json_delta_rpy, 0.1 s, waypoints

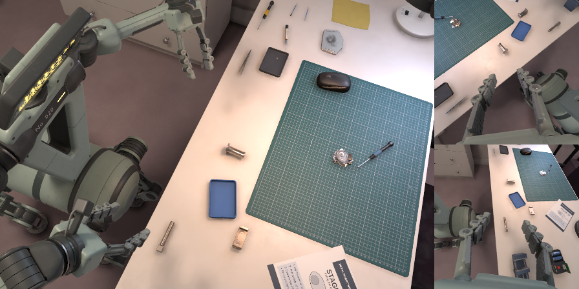R 455 -202 246, 22 67 -71, 96 -29 2, 74. L 420 253 210, 44 -33 -83, -47 -88 9, 49. Camera 666 -376 1010, -13 47 -87, 93 37 6

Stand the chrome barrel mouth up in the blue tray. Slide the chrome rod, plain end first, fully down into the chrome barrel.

{"right": {"position": {"x": 22.2, "y": 0.0, "z": -63.7}, "rotation": {"roll": -2.0, "pitch": 0.6, "yaw": 3.0}, "grip": 0.40}, "left": {"position": {"x": 73.6, "y": -36.2, "z": -34.5}, "rotation": {"roll": 6.2, "pitch": 14.8, "yaw": 6.9}, "grip": 0.39}}
